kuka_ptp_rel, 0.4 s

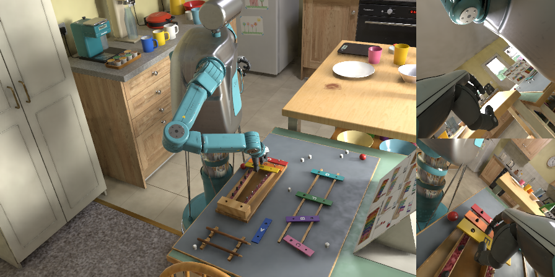R joints -43 61 25 125 91 -58 -60, 260 -339 58, -2 1 -100, 38 92 0, 12, tips 17 28 107, 18 64 108, 6 45 62. L joints -58 5 54 127 139 -76 -98, 159 321 182, 59 -49 -64, -49 41 -76, 19, tips 16 -23 106, 17 -71 108, 7 -44 74. Torso joints 328. Base. Camera 368 -1693 1098, -19 82 -54, 98 17 -9

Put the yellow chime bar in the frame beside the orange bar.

R: PTP_REL {A1 0.70, A2 0.02, A3 -1.75, A4 -0.88, A5 -0.37, A6 0.86, A7 -0.69}
R: GRIP(0.0)
L: GRIP(19.6)
